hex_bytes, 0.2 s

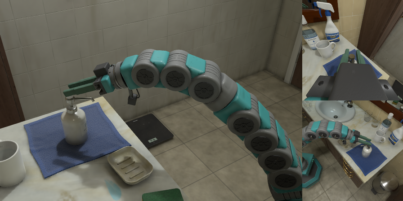R -218 475 721, -91 38 17, 18 0 98, 23. Camera 1457, 0 58 81, 100 0 0

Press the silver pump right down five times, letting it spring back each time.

8047FF80580280A803FF7
